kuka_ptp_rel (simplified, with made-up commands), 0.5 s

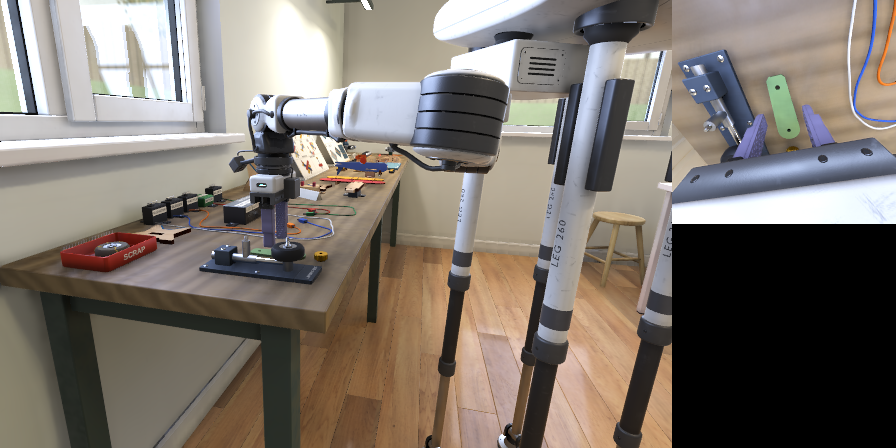R joints -61 97 85 127 82 90 -40, 617 -21 38, -1 1 -100, -46 -89 -1, 50. Torso joints 512. Base. Camera 673 672 252, -23 -94 -26, -97 24 2

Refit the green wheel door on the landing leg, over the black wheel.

PTP_REL {A1 -0.08, A2 -0.43, A3 1.10, A4 0.19, A5 1.00, A6 -0.62, A7 -0.49}
GRIP(44.3)
